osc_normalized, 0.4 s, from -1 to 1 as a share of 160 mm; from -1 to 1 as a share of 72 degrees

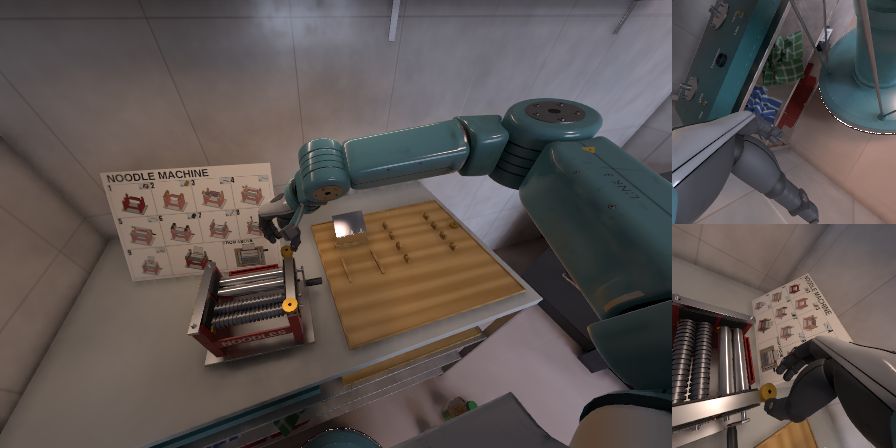R 493 -15 1001, 0 0 -100, 77 63 0, 37, tips 15 21 124, 24 73 125, 7 73 125. L 25 336 610, -38 27 -89, -88 21 43, 96, tips 15 12 123, 21 -106 124, 4 -106 125. Base. Head -17 43. Camera 150 -25 1360, 69 -22 -69, -30 -95 0

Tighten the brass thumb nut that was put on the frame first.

[-0.001, 0.000, -0.081, 0.000, 0.000, 0.000, 0.22, 0.000, 0.000, 0.000, 0.000, 0.000, 0.000, 0.000, 0.000, 0.000, 0.000, 0.000, 0.000, 0.000, 0.000, 0.000, -1.00, 0.000, 0.000, 0.000, 0.000, 0.000, 0.000, 0.000, 0.000, 0.000, 0.000, 0.000, 0.000, 0.000, 0.000]
